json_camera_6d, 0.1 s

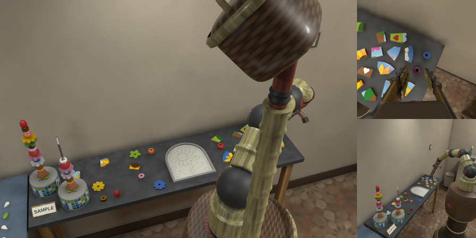R 519 42 1875, -24 57 79, 71 -45 54, 45. Base. Camera 2047, -1 -77 -64
{"arm": {"position": [0.519, 0.042, 1.875], "rotation": [-0.660, -0.691, 0.296, 0.713, -0.450, 0.538], "gripper": 0.045}, "base": [0.000, 0.000, 0.000]}

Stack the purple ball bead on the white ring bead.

{"arm": {"position": [0.521, 0.042, 1.877], "rotation": [-0.661, -0.690, 0.296, 0.715, -0.457, 0.530], "gripper": 0.045}, "base": [0.000, 0.000, 0.000]}
